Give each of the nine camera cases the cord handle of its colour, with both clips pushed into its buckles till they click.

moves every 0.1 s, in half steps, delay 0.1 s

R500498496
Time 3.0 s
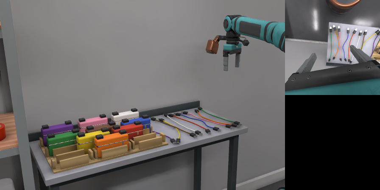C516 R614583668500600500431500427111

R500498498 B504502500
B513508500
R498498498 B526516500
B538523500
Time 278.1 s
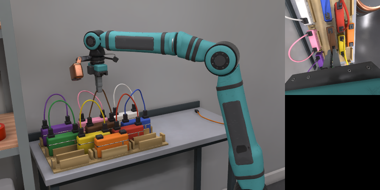C516 R447593606500600500552500415005

R501518506
R500516502
R502514502
R502510500
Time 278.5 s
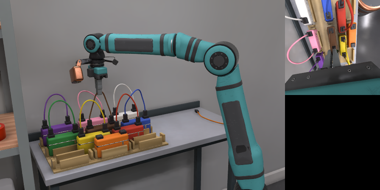C516 R446596606500600500552500415005

R504506500
R504502500
hold
hold
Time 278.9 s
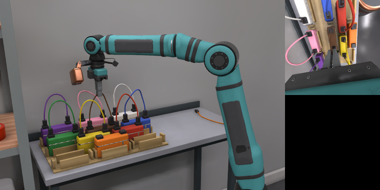C516 R446597606500600500552500415005

hold
R502498500500500500526
hold
hold
hold
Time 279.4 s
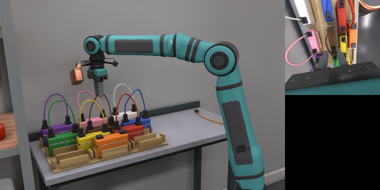C516 R446597606500600500552500415031

hold
hold
R504494500
R504486500
R508476503
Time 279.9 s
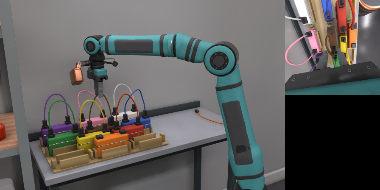C516 R446597606500600500552500415031

R519466506500502500500
R537462512500506498500
R560460518498512496500
R589462525497518494500
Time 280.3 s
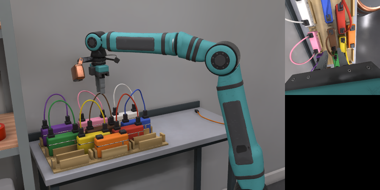C516 R451592608501600500550499413031

R616470534497524492500
R639478542497528490500
R656488548497532488500
R664492552497534486500
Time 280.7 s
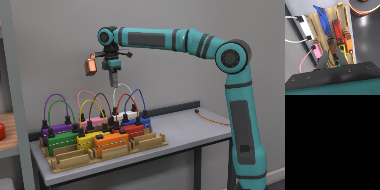C516 R470588614505600498538496407031

R670494551497536486500
R670496551497536486500
R672498551497536486500
R670506551497534486500
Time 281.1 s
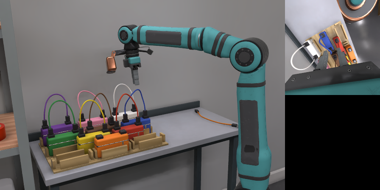C516 R496588622511599494519492402031

R668516551497534486500
R664528550498532484500
R662540550498532484500
R660552548500530482500
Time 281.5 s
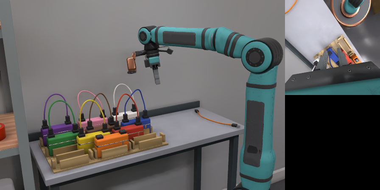C516 R521592630517598489500489401031

R660562548500530482500
R658568546500528482500
R656572546500528482500
R656572546502528484500
